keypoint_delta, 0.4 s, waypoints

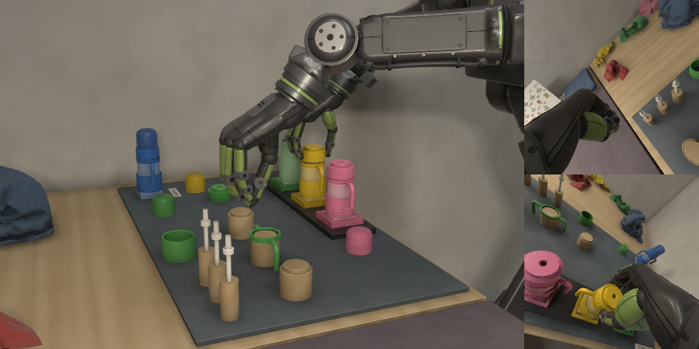R 110 333 1314, 0 100 1, -97 0 -23, 46, tips 15 15 124, 22 77 125, 3 76 126, -13 69 122, -27 87 110. L -17 254 779, 0 100 1, 98 0 18, 0, tips 15 -41 124, 22 -51 126, 4 -50 125, -12 -51 121, -28 -53 110. Base. Camera 470, 0 28 96, 100 1 0

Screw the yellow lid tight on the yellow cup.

R500501500486501495514500505t503538488i499477494m501485496r500500500l500501500 L500500500504500501495500499t500497499i500503499m500500500r500500500l500500500 B500500500
